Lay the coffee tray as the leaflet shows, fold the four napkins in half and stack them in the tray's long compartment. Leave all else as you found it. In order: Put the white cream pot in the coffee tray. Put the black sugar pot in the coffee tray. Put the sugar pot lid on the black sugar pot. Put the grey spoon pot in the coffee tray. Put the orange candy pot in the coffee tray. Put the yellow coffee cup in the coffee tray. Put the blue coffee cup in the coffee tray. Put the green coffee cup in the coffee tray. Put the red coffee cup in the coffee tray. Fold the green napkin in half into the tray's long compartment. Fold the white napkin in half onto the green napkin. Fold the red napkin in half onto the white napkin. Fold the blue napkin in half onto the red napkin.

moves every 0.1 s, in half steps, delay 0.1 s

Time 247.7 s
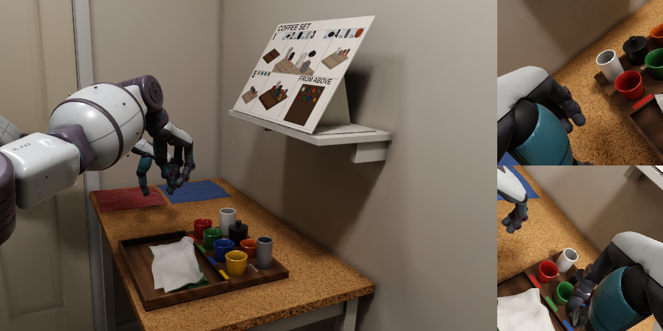C515 R453576509500600500560500580000t520550651i531565654m506563653e411548379 L431605565500600500407500464054t521479654i530405654m506405654e309590603

R473462537500488500500 L485496534
R473462537500488500500t501504499i500496499m500498500 L484498533500498500500
R473466537500488500500t502515495i499489496m500495498 L482498535
R473468537500490500500t504524490i499483493m501492496 L483500537500498500500
R474474535499490502500t503518493i499488495m501494497 L484502536
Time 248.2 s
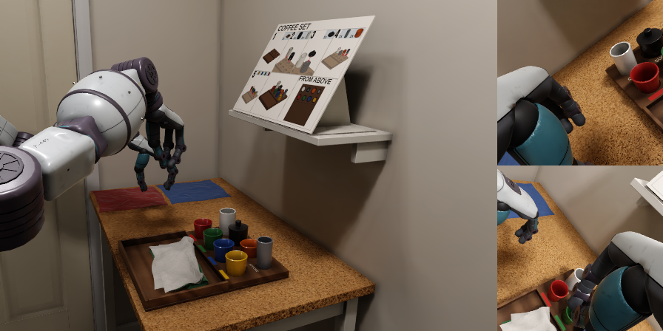C515 R447568517500600500553500585000t520552651i531563654m506562653e415550387 L428604573500600501407500463054t521479654i530405654m506405654e304589607

R476476532499490502500t501509497i498494498m500497499 L486500530
R481482526500490500500t500501500i496501500m499500500 L489500527
R482484522500492500500t500495501i498503501m499501501 L491500521
R487488516500494500500 L493500515
R491492511m500501500 L494500511
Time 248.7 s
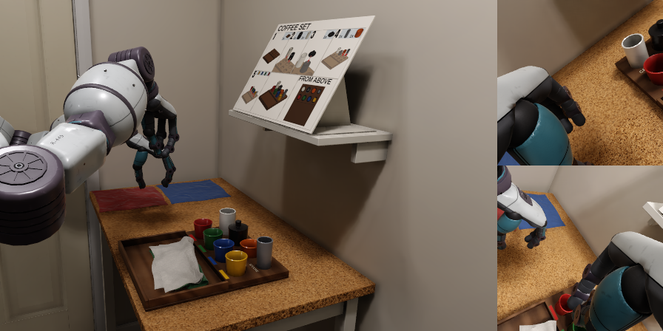C515 R441563524500600500546500589000t520551651i531565655m505563654e419552396 L424605580500600500407500463054t521479654i530405654m506405654e299588611

R495496506502498501500
Rt501510497i499493497m500497498 L500500503
Rt503521493i499486494m501493497
Rt504525490i499483492m501492496
Rt503517493i498489495m501495497
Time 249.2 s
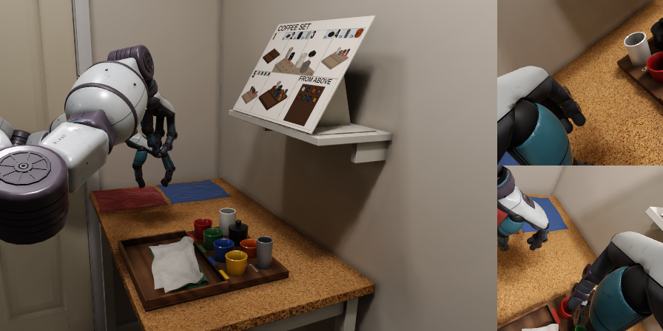C515 R441562525499600500545500589000t520555650i535561653m506562653e419552397 L424604581500600500407500463054t521479654i530405654m506405654e298588611

R503502497t501507497i496496498m500497499 L500500497t501494500i500503500m500503500
R505506494500502500500t500497501i495504502m500499500 L501500493t501492500i500505500m500505500
R510512488500504500500t500492502i499505502m500501501 L504502485
R512516482500506500500t501492502 L506504479500502500500t500495500i500504500m500505500
R516522474500506500500m499501500 L510504475t500496500i500504500m500505500e512500494
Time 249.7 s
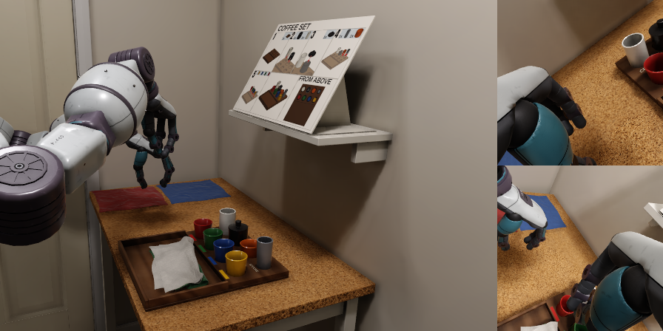C515 R442564524500600500547500588000t519555650i532563654m505564654e419552395 L425605579500600500407500463042t522471654i530409654m506409654e299589610

R520528469500508500500 L511504470500502500500t500496500i500504500m500505500
R523532465500510500500t501503499i499497499m500499499 L513506462500504500500t500496500i500504500m500505500
R525538459500512500500t502515495i499490496m501495498 L514510454t500495500i500504500m500505500
R531542453500512500500t504525490i498483492m501491496 L516510451500504500500i500504500m500505500
R533546450500514500500t503521492i498486494m501493497 L517508447500504500500t499496500i500504500m500505500
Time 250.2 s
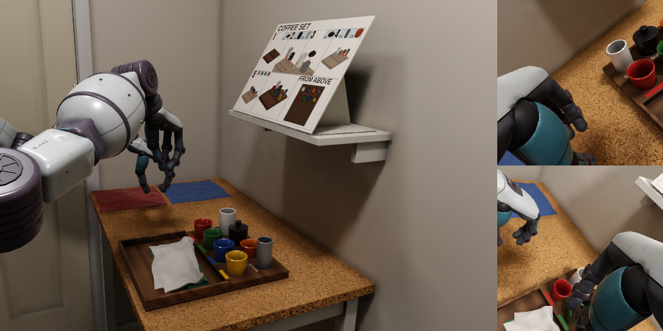C515 R448572514499600500555500584000t520554650i533562654m505562654e413550384 L428606569500600500406500465027t522464654i530416654m506418654e304590606

R536550446500514500500t502511496i497492497m501496498 L518510443500504500500t499495500i500504500m500505500
R535550444498514499500t501502499i496499499m501499499 L519510441500504500500t500495500i500504500m500505500
R535552444498514499500t500494502i498502501m500501501 L519510441500506500500t500495500i500504500m500505500
R534550445501516498500t500493502i499503501m500502501e474472453 L519510441500506500500t500495500i500504500m500505500e529502474
R531556448501516498500i500502501m499501501 L518512445500504500500t500495500i500505500m500505500
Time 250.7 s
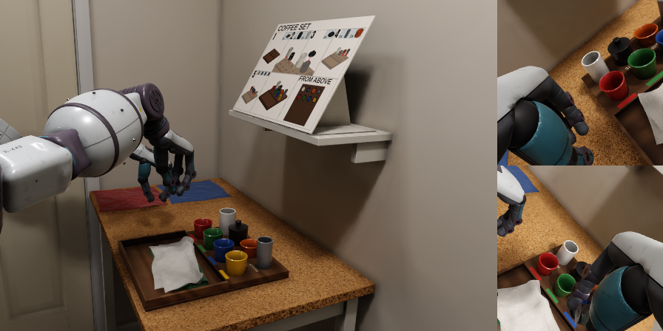C515 R457585500499600500565500576000t519554650i532564655m505564655e406546372 L433609554500600500405500470013t521458654i530422654m506426654e311592598

R526560455500516500500t500495501 L517516444500504500500t500495500i500505500m500505500
R519570461500516500500 L513526446t500495500i500505500m500505500
R515572466500516500500t502509497i499493497m501497498 L512528450500504500500t500495500i500505500m500505500
R512570469498516499500t503520492i499486494m501493496 L511528455t500495500i500505500m500505500
R511564473498514499500t504525490i498483492m501492495 L510526456498502499500i500505500
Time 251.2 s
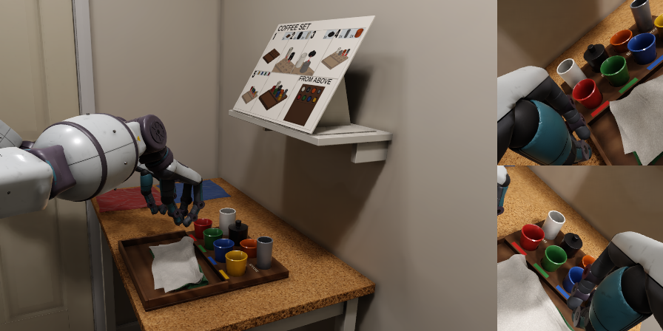C515 R462600491499600500574501568000t519552650i532563654m505563654e401544366 L436614542500600500404500472000t522451654i530429655m506433655e315594592

R509556476501512498500t503516494i498489495m501495497 L509524461498502499500i500505500
R508550478501512498500t502506498i497497499m501498499 L506522467t500496498i500502499
R507544482500510500500t501496501i497504502m501499500 L505516471500502500500t501490496i500506497m500503498
R506536487498508499500t500491503i499505502m500501501 L503514477t501488496i500507497m500504498e508502491
R506526489498506499500 L504512483t501493498i500505499m500502499
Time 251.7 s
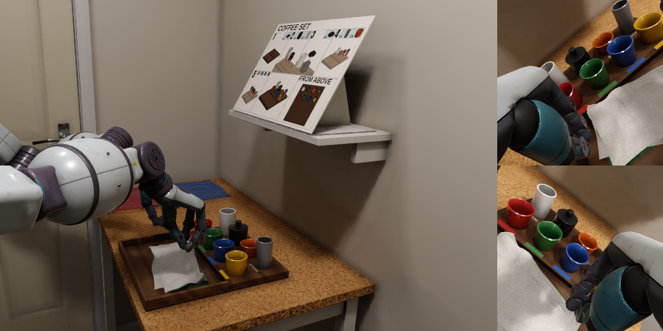C515 R464614486500600500580500559000t518557649i532561654m505564654e398548364 L438619533500600500404500474000t522447653i530433654m506437654e318596586

R505520491t500492502i500504501 L503510487t500498500i500502500m500500501
R502512494500502500500 L502506491
R500506497t500497500 Lt500498499i500502499
Rt502510497i499493498m500497498 Lt500498499i500501499
R500500500t503521492i499486494m501493496
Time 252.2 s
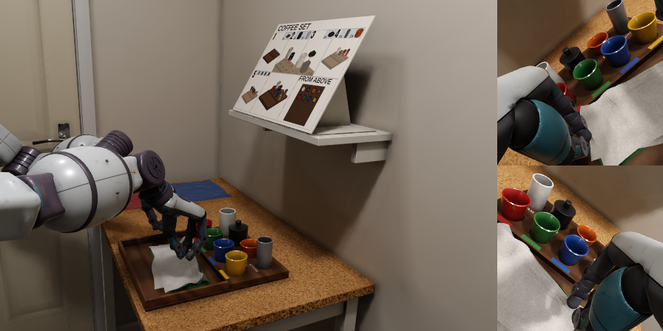C515 R465617484500600500582500558000t519551650i532564655m505564655e397548364 L438621531500600500404500474000t521448653i530432655m506436655e318597585

Rt504524490i498483492m501491495 Li500502499m500500499
Rt503515494i498490495m501494497 Lt500497499
Rt502505498i497498499m501497498
Rt500495502i497505503m501499500 L500504500501502498500m500501500
Rt500490503i499507503m500501501 L502508501504504495500m500501500
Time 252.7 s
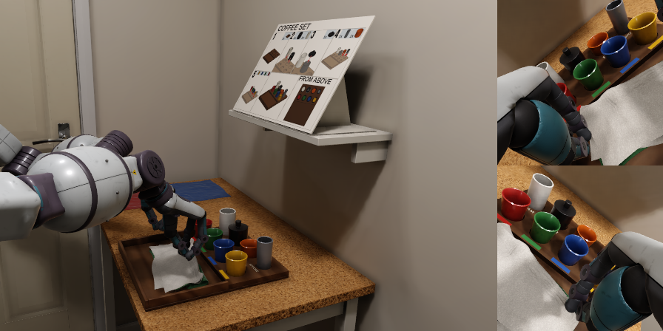C515 R465617484500600500582500558000t519559648i533560653m505564654e397548364 L438621531500600500403500474000t521447653i530432654m506436654e318597585

L500510503503504493500
Rt500491502 L500510503503502493500
Rm500501500 L500512503503502493500
L502512501505504494500
Rt501509497i499494497m500497498 L502512501505504494500
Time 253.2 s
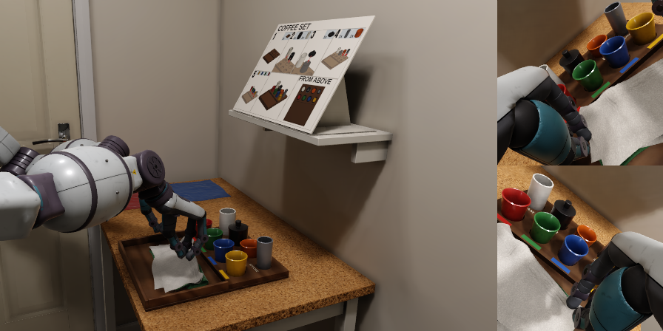C515 R465617484500600500582500558000t518549650i533565655m505565655e397548364 L439624532506600504403507477000t521447653i530432654m506436654e315598586

Rt503521493i498486494m501493496 L502512501503504493500
Rt504525491i498484493m501491496 L500512503503502493500
Rt503515495i498490496m501494498 L502512504503502493500
Rt502505498i497498499m501496498 L502512501503504493500
Rt501495501i497505502m501499499 L502514501503504493500
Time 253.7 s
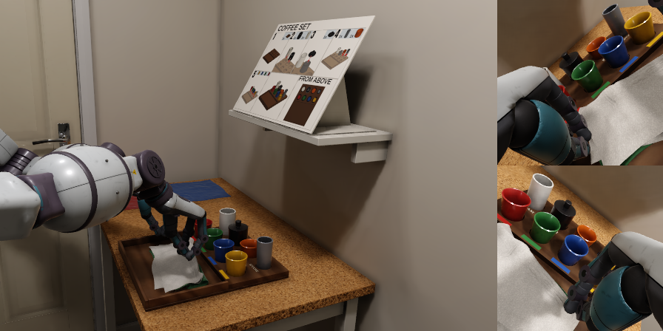C515 R465617484500600500582500558000t519560648i533557652m504564654e397548364 L440626532512599507403513480000t521447653i530432654m506436654e312599587

Rt500490503i499507503m501500500 L502512501504504495500
Rm500500501 L500512503504504495500
Rt500491503m500500501 L502512504503504493500
Ri501505502 L500512503503502493500
Rt500491502i502505502m500501500 L502512501503502493500
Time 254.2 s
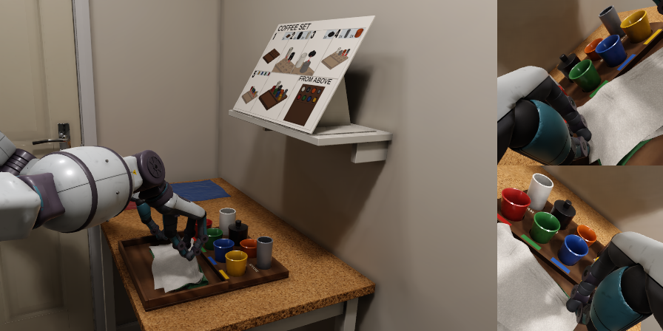C515 R465617484500600500582500558000t517557648i532560654m505565655e397548364 L440629533517598509403519483000t521447653i530432654m506436654e310600587

L502512501503504493500
Rt501502499i500497499m500498499 L502520501e491500505
Rt503515495i498489495m501494497 L500520500e495500503
Rt505525491i497483492m501491495 L500520500501500498500
Rt504520493i498488494m501493496 L499518502
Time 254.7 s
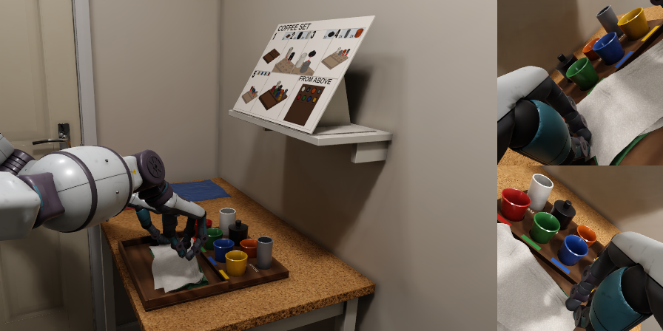C515 R465617484500600500582500558000t519556648i534559653m505563654e397548364 L440634533521597511404523486000t521447653i530432654m506436654e307601588

Rt502510497i497496498m501496498 L499512502t501491498i499505499m500502499
Rt501499500i497504501m501498499 Lt502481493i499512495m500505497
Rt500492503i498507503m501500500 Lt504472488i499518492m501509496
Rt500490503i499506503m500500501 Lt504473488i499519492
Ri500505502 Li499518492m501508496
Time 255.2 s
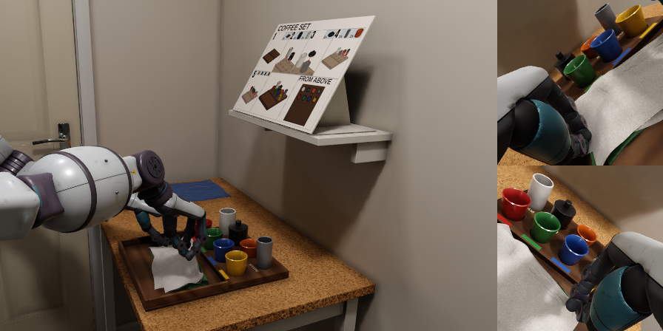C515 R465617484500600500582500558000t518558648i532561654m505565655e397548364 L440635533522597511404523486000t521444652i530433654m506438654e307601588

Rt500491502i501504501m499500500
Ri501502501m500501500 L502502501t503479490i499515493m500505496
L504498501501500498500t502495496i499505497m500497499
Rt501510497i499492497m501496498 L506496502503500497500t501511501i499495500m500491501
Rt503521493i498485493m501492496 L504494501504500495500t500516502i499492501m500487502
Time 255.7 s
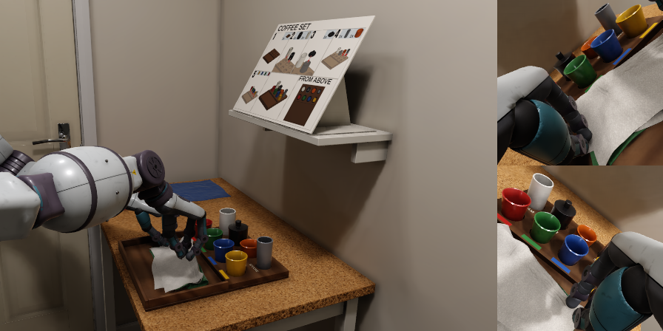C515 R465617484500600500582500558000t518551650i533563655m505565655e397548364 L441634533523597512404524486000t521446651i531432654m506434653e307601588

Rt504524491i497484492m501491495 L503494500502500494500t500514502
Rt504517493i497490495m501493496 L503494500502500494500
Rt503507497i497498499m501496497 L504496501502500494500t500505500
Rt501498501i497504502m501498499
Rt500491503i499507503m501500500 L504498501503500497500t500501500
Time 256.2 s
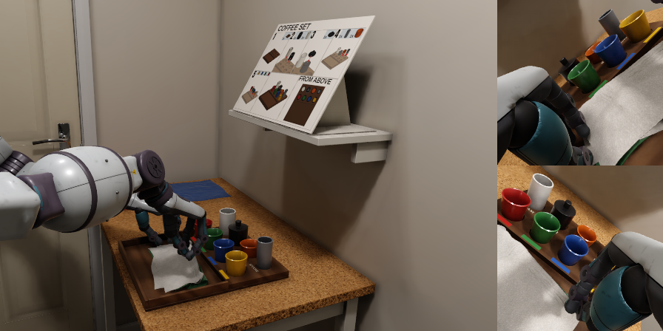C515 R465617484500600500582500558000t518560648i533558653m504565654e397548364 L442633533527595513405529486016t521460653i530425655m506424655e306602587

Rt500490503i500506503 L504498501504500495500
Ri501505502m500500501 L503498500502500494500
Ri501505502 L503502500501500496500
Rm499500500 L503504500
Rm500499499 L503510500501500498500t500499500
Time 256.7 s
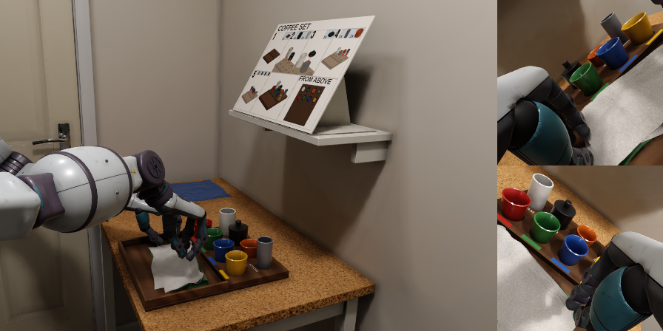C515 R465617484500600500582500558000t518551650i533564655m504565656e397548364 L443633534530594515406532487016t521460653i530425655m506424655e306602587

Rt502510496i499493497m501496497 L500510500
Rt504521492i498485493m501492496 Lt501500500
Rt504524490i498484492m501491495
Rt503514494i498492496m501495497
Rt501502499i497502501m501498499
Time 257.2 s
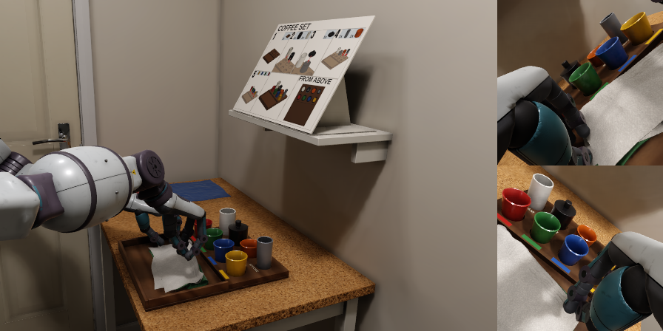C515 R465617484500600500582500558000t520560647i535555652m504563654e397548364 L443633533531594515406533487014t521458653i530425655m506424655e305602586

Rt500494502i497506503m501500500 L500506500t502502501
Rt499490503i498507503m500501501 L496506499t502503501
Ri500505502 L491506498
Rt500491503 L487506494
Rt500491502 L485506493t502505502
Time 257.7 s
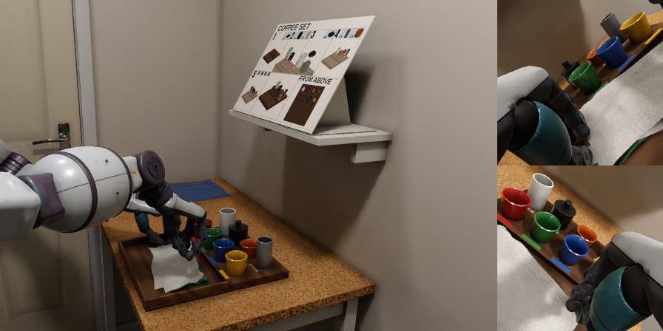C515 R465617484500600500582500558000t518555649i533563655m504564655e397548364 L442634533531594515406533487012t521457652i530425655m506424655e304603586

L485504493t501506502e492502504
Rt501504499i499497499m500498499 L484504495e492500504
Rt503516495i498489495m501494497 L484506495t501508502e490502502
Rt504525490i498483491m501491495 L485506493
Rt503519493i498488494m501493496 L485506493t500508501
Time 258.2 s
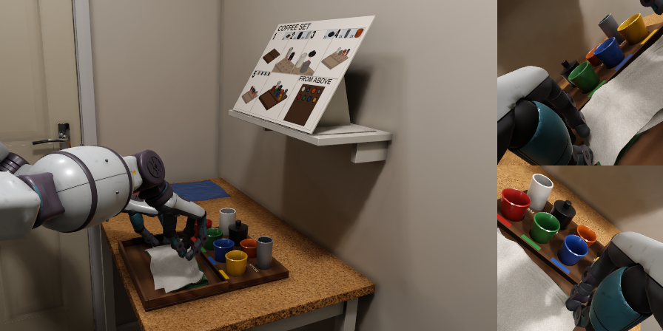C515 R465617484500600500582500558000t519555649i533560654m505563654e397548364 L439633532531594516406533487012t522457653i530425655m506424655e303603587

Rt502508497i496497499m501496498 L487506494t500509501
Rt501498501i497504502m501499499 Lt500509501
Rt500491503i498507503m501501501 Lt500509502
Rt500490503
Ri501504502 Lt500509502
Rt500491502m499501500
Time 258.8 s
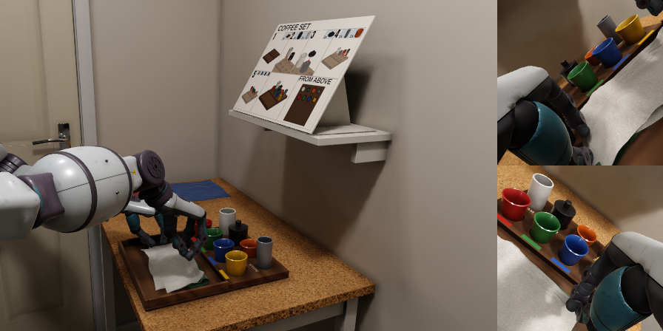C515 R465617484500600500582500558000t518558648i532560654m505564655e397548364 L437633531531594515406533487014t522459653i530425655m506424655e301604587

R502502501t500490502i502506502m499502500 L500504500499498502500
R503502503499502502500t499489502i502509502m499507500 L500500500499498504500t500509502
R506504502499502504500t500489502i501512501m500511501 L503494500498496506500
R507506503499502504500t501491502i499511500m501510500 L504488501495496506500
R509510505498502506500i498509500 L507484501492494509500
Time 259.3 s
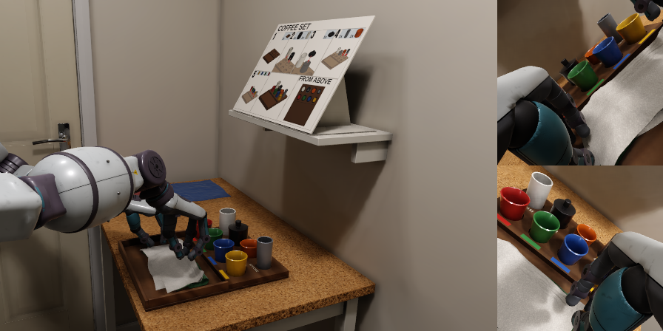C515 R465617484499600499582501557006t518544651i535571657m504571655e397549365 L437633531529595515406531485019t522463654i530425655m506424655e302604586

R509510508496504505500t502498501i498503499 L507478501492494509500t500497499
R511510506496504505500i498500499 L508478499494494511500t500494499
R509510505496502505500i498498499 L508480499493494512500t500493499
R507510503498502506500m501500500 L511484496491494514500
R507510503 L513488497492494514500e535488492
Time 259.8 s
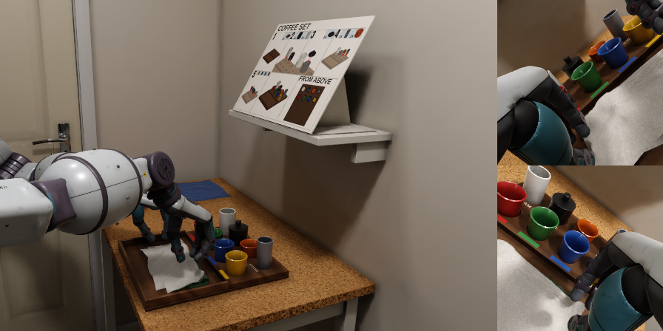C515 R467619486494600497583506555017t520539652i531577655m505577655e399553369 L438628531520597510405522479017t522462654i530425655m506424655e308602584

R506512502497500503500t501501501 L513494493493494515500
R506510502497500503500i499499500m500499500 L515494491492492517500
R509508502i499499499 L518496491492492517500
R509510502500500503500t501501500 L518494491492492517500
R506510502497500503500 L516498493492494517500
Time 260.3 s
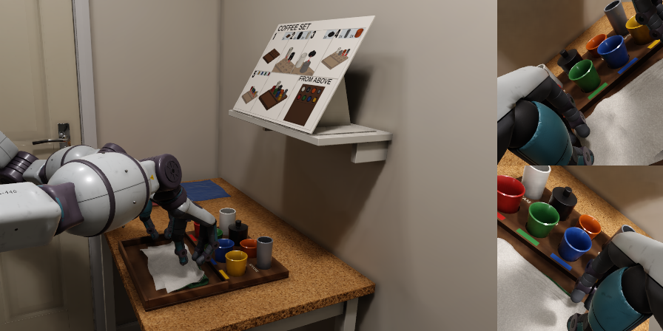C515 R469622486491600496583510554015t521540653i530575655m506576655e400556372 L442626529505600503404506472015t522460654i530425655m506424655e318599579

R506510502497500503500 L516496493490492515500
R506510502497500503500 L515496494490492515500
R504510501 L515496491493494515500
R503510503499500502500 L513500493494496513500
R504512501499500502500 L511504493495496509500
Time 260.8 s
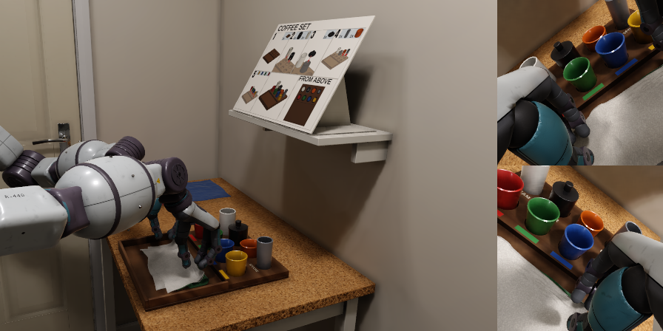C515 R471624487489599494583513554015t521540653i530575654m506576655e401558374 L445625527492600496406491466015t522460654i530425655m506424655e327597574

R504516501 L505512497497496507500
R503520500 L504516501
R500522500 L503520503
R497524500 L502524501
R500520500 L500520500
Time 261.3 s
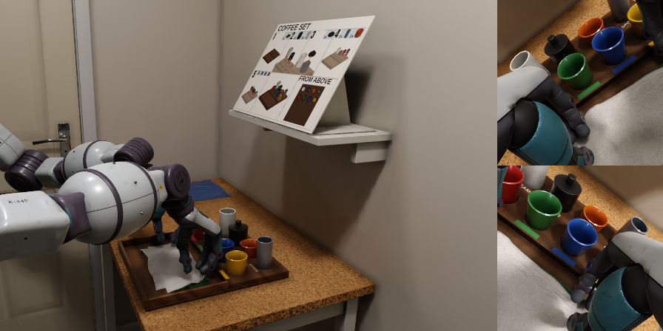C515 R471629487488599493583514554015t521540653i530575654m506576655e401560375 L446629526487599494408486465015t522460654i530425655m506424655e328597572

R500518500 L500518500
R500512500 L500514500
hold
hold
R500500500
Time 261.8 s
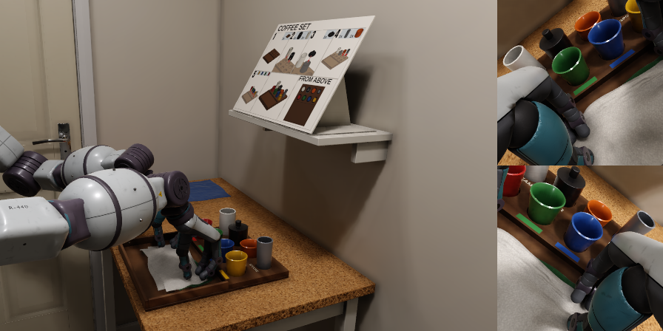C515 R471632487488599494583514554014t521540653i530575654m506575655e400561376 L446632526487599494408486464015t522460654i530425655m506424655e327598571

hold
L502500501
R498500499 L503500503
R496500499 L507500503e505494507
R493500497 L507500503e506492505
R493500497 L509500505
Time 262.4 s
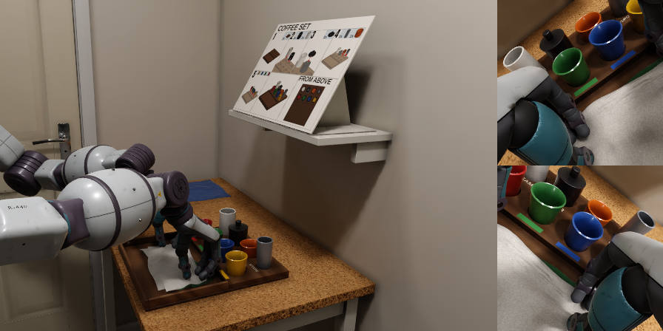C515 R470632487488599494583514554014t521540653i530575654m506575655e400561375 L447632527487599494408486465015t522460654i530425655m506424655e328597572

R494500495 L509502505
R494500495 L509502505
R494500495 L509502505
R494500498 L511500506
R493500497 L511502506
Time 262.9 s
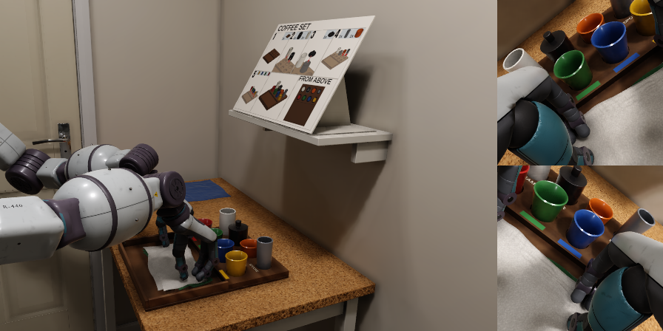C515 R469632486488599494583514554014t521540653i530575654m506575655e399560374 L450632528487599494408486465015t522460654i530425655m506424655e329596572

R493500497 L509500505
R494500495 L509500505
R494502498 L507500503
R497500497
hold
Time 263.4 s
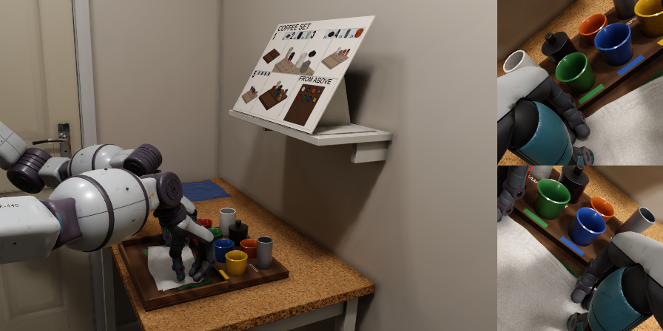C515 R467632485488599494583514554014t521540653i530575654m506575655e398559373 L452632529487599494408486465015t522460654i530425655m506424655e330595571

hold
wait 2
R497500500
R494500498
R491500495
R491500495
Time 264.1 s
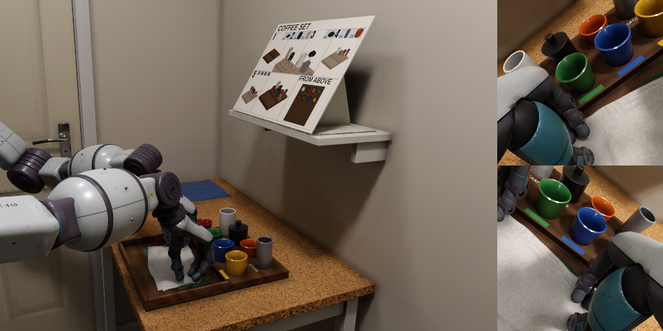C515 R466632484488599493583514554014t521540653i530575654m506575655e398559372 L451632529487599494408486465015t522460654i530425655m506424655e330595571

R494498498 L500498500
R496496499 L500494500
R498488499e505486497 L500488500
R498484499 L500482500
R501476498 L500478500
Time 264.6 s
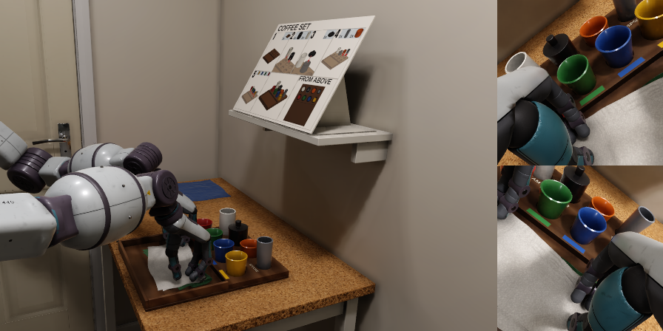C515 R465630484488599494583514554014t521540653i530575654m506575655e399556371 L452630529488599494408486465015t522460654i530425655m506424655e331594572

R498476499 L500476500
R498476496501500498500 L494474501500502497500
R495480493503498497500 L489474501501504496500
R492482488505498494500 L479476501503506493500
R491482485505498491500 L475474503505508491500
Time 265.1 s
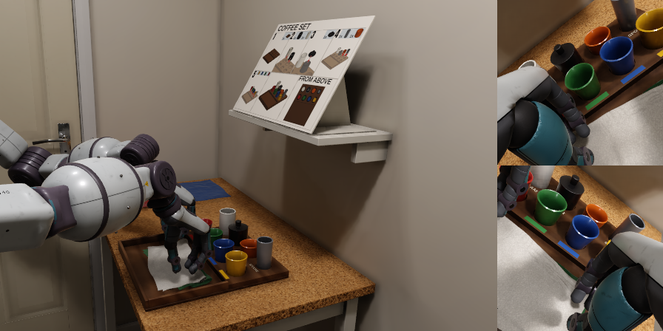C515 R465624483490599495583511555014t521540653i530575654m506575655e398552367 L450624529490599495406489467015t522460654i530425655m506424655e329594574

R490484484506498489500 L473474501506508489500
R491486485505496491500 L476474501505508491500
R490490487503498493500 L479478501503506493500e483502525
R493492489503498493500 L483482502502506494500
R492494494504498495500 L487488503502504494500
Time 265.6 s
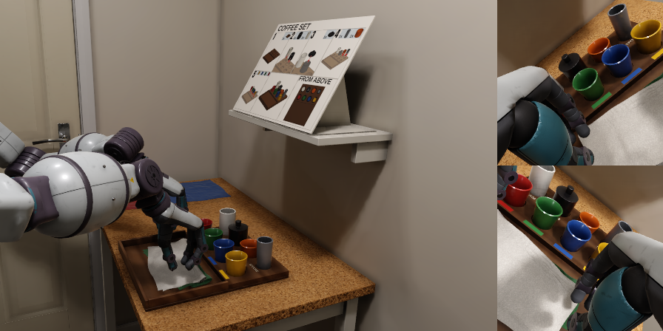C515 R463621479498600498582503557014t521540653i530575654m506575655e396546362 L444618529498600499404498472015t522460654i530425655m506424655e325596578

R497492495503498497500 L492490501501504496500
hold
hold
L500500500
hold
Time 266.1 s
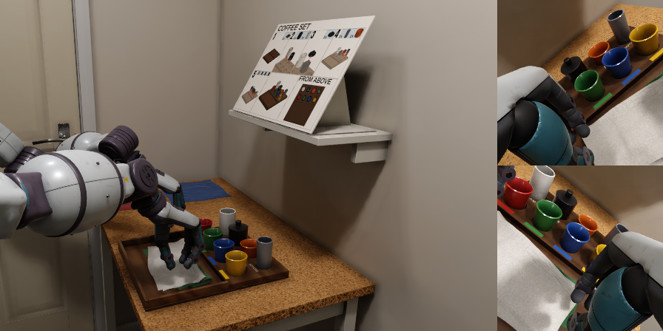C515 R462620479500600500582500558014t521540653i530575654m506575655e395543360 L443617530500600500403500474015t522460654i530425655m506424655e322596581

hold
R501502498503500497500
R501506498502502494500
R501508498503502493500
R501508498503502493500
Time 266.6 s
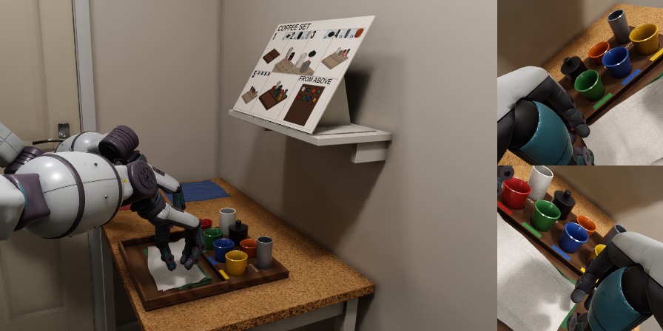C515 R462621479503600501582497557014t521540653i530575654m506575655e394544359 L443617530500600500403500474015t522460654i530425655m506424655e323596581

R503508500505502491500
R503508500505502491500
R503508500506502492500
R504506498505502491500
R503510500503502493500
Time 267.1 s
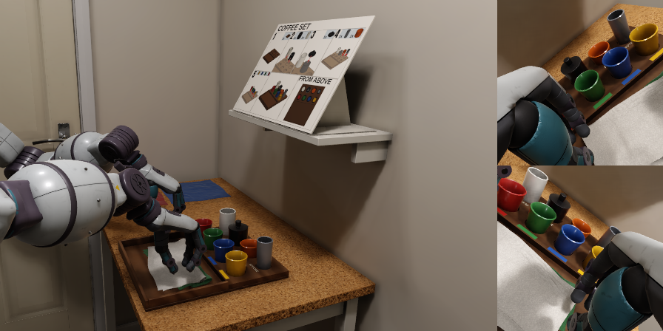C515 R464623479510599506583489555014t521540653i530575654m506576655e392545358 L443617530500600500403500474015t522460654i530425655m506424655e323596581

R503510500503502493500
R504508498505502491500
R504506498505502491500
R501508498505502491500
R501510498503502493500
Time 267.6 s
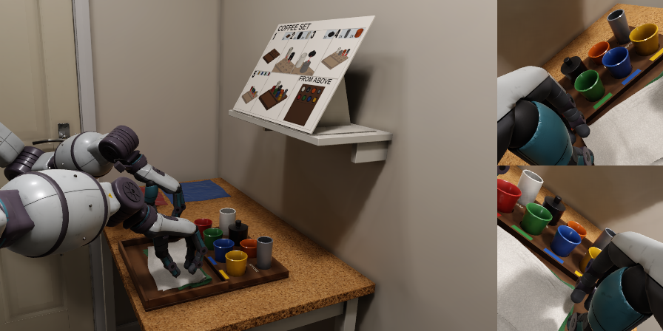C515 R465625479517598509582481553014t521540653i530575654m506576655e389548357 L443617530500600500403500474015t522460654i530425655m506424655e323596581

R501510498503502493500
R504508498505502491500
R503510500506502492500
R504508498505502491500
R503508500505502491500
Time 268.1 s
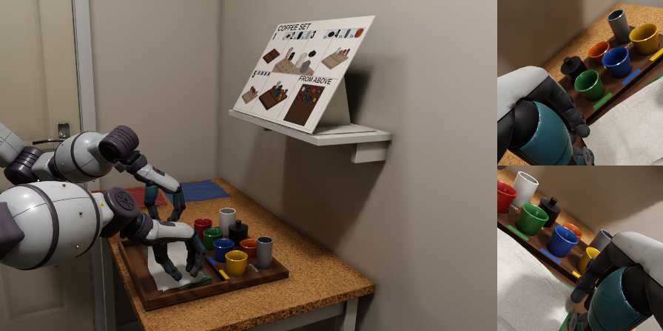C515 R466627478524596513582473551014t521540653i530575654m506575655e385552356 L443617530500600500403500474015t522460654i530425655m506424655e323596581

R503508500503502493500e486516499
R503510500503502493500e486518499
R506510499503502493500
R501520498504502495500
R501520498503500497500
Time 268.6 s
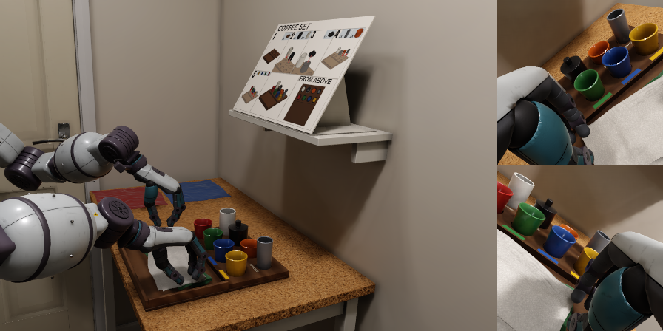C515 R467630478529594515581467549014t521540653i530575654m506576655e381558356 L443617530500600500403500474015t522460654i530425655m506424655e323596581

R500520500
R500518500
R499510502
R500506500
hold
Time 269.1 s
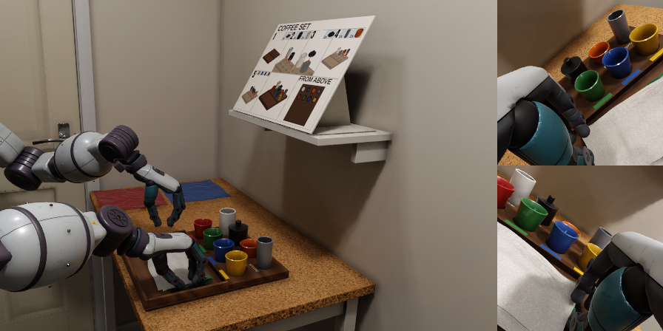C515 R466633478530594516580466549013t521542653i530575654m506575655e379560357 L443617530500600500403500474015t522460654i530425655m506424655e323596581

hold
R497506497t501498501
R493506497
R491504495t501497501
R488504496t501494501
R488502496
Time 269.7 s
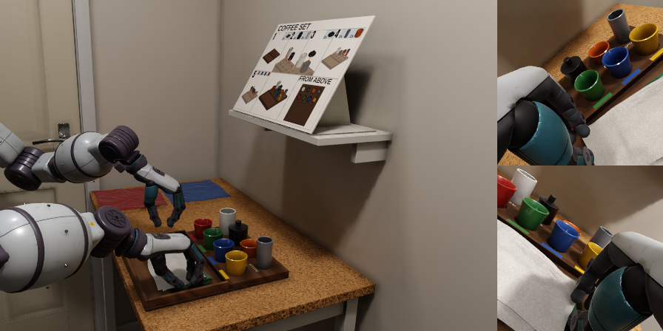C515 R465633478530594516580466549011t522544653i530575654m506575655e378560356 L443617530500600500403500474015t522460654i530425655m506424655e323596581

R488502496t500493501
R489504494t500493501
R489504494
Rt499494502
R497504497t499493502
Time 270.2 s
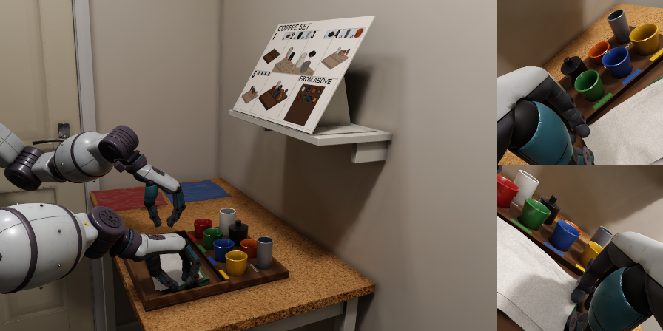C515 R463633477530594516580466549013t522542652i530575654m506575655e377559355 L443617530500600500403500474015t522460654i530425655m506424655e323596581

hold
hold
R498498499t499492502 L500498503t499501500i500499500
R498490499 L498498506
R500480500 L496496512500498500500t500504500i500495500m500496500
R500472503t500498500 L493496515t500500499i500499500m500500499
